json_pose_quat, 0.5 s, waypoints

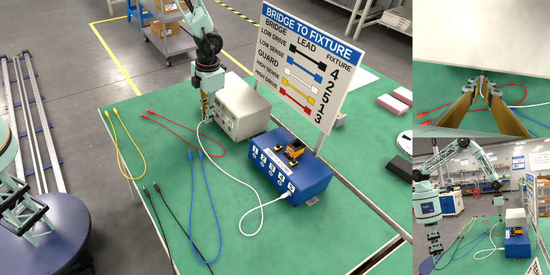R 646 597 63, 0 0 -100, 84 -54 0, 11. Base. Camera 1057 -214 841, -32 63 -71, 89 46 1
{"arm": {"position": [0.646, 0.597, 0.063], "rotation": [0.001, -0.876, -0.482, -0.001], "gripper": 0.011}, "base": [0.000, 0.000, 0.000]}

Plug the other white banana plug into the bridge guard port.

{"arm": {"position": [0.656, 0.610, 0.063], "rotation": [0.000, -0.876, -0.481, -0.001], "gripper": 0.000}}
